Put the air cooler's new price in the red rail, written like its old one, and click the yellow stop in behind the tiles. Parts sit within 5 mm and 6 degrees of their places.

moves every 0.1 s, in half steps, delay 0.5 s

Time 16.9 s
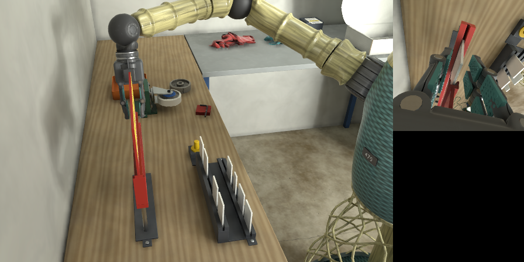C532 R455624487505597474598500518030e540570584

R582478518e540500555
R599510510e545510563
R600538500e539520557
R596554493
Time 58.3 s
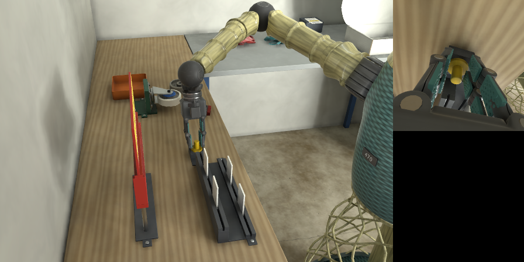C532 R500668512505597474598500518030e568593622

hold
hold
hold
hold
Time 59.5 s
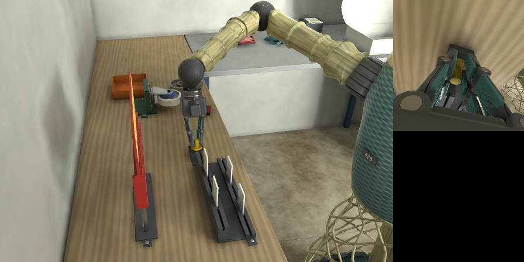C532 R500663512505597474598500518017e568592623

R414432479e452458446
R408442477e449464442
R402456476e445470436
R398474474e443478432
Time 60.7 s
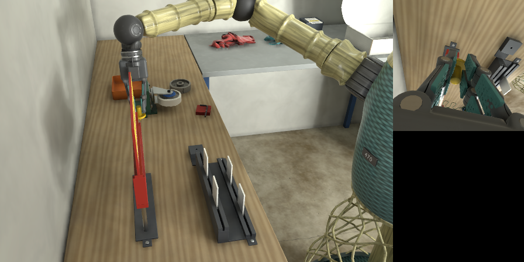C532 R453629502505597474598499518017e543575592

R501508492
R505516484
R508514469
R509508457
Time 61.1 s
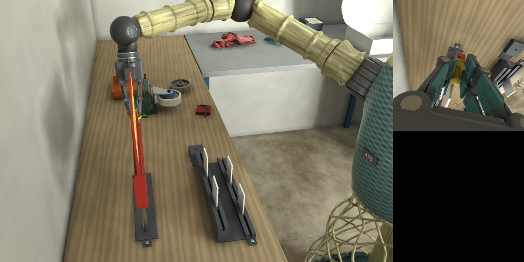C532 R452629502505597474598500518017e543575592

R508504451
R509502455
R506502471e491502489
R503504488
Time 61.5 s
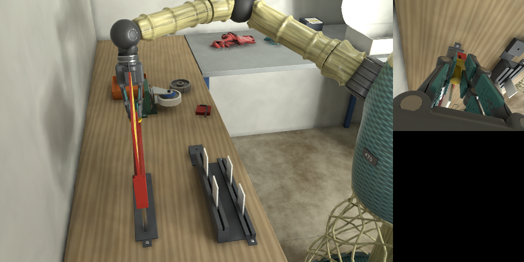C532 R453632498505597474598500518017e542575591

R502508498
R500508500
R500506500
hold
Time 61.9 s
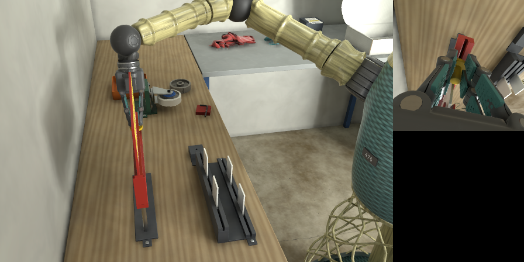C532 R455632489505597475598500518017e539573586

hold
hold
hold
hold
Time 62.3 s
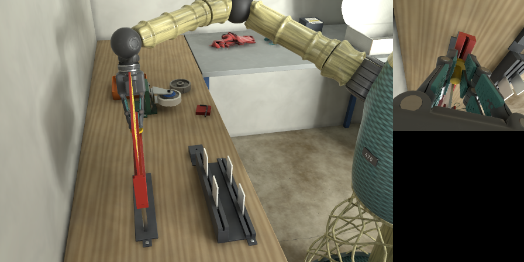C532 R455634489505597474598500518017e539574586

R500498502
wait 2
R500510502
R500520500
R500524500
R498528500
R498530500
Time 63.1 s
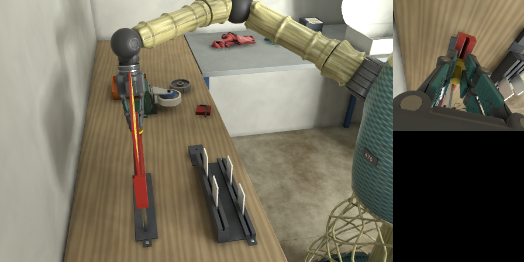C532 R455634489505596474598500518017e539575587

hold
hold
R498518500
R498506500
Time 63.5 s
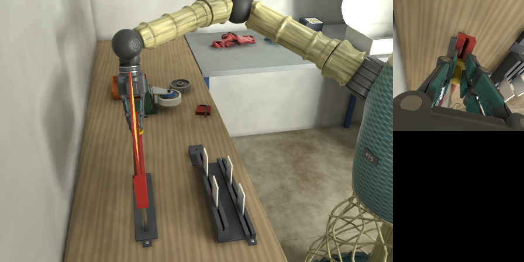C532 R455635489504596473598501518017e539575587

R500498500
R500494500
hold
hold
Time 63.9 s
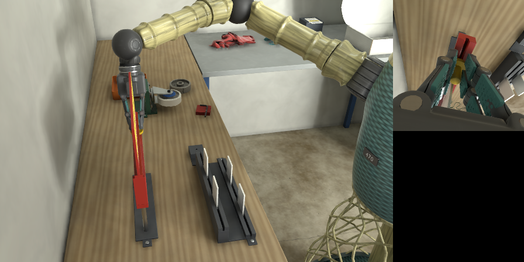C532 R455635489504596473598501518017e539575587

R498496500
R498498500500500500523
hold
hold
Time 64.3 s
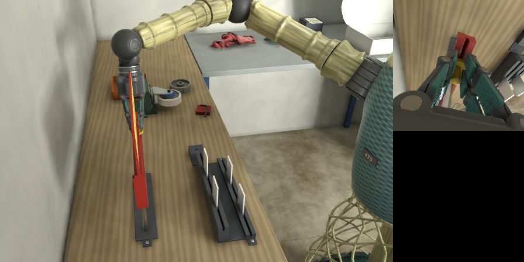C532 R455635489505597474598500518017e539574586

hold
R502496500
R500478504e504496504
R501454512e506492506
R510430525e517482515
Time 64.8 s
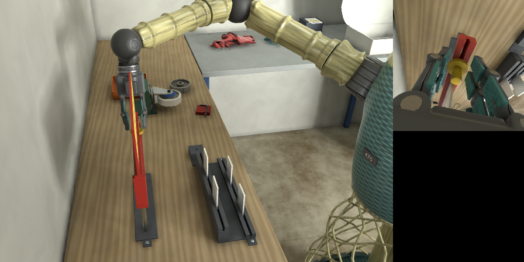C532 R454634489505597474598500518040e539574586

R523414536e528476526
R542420549e539480541
R554440554e548488552
R550460546e540498545
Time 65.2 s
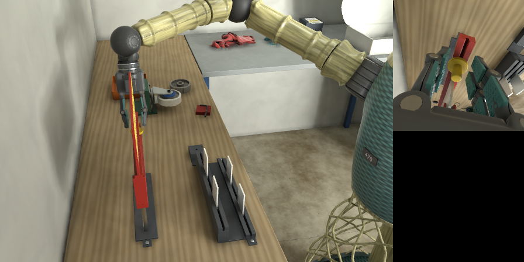C532 R454628492505597474598500518040e540573587

R535474531
R517488513
hold
hold
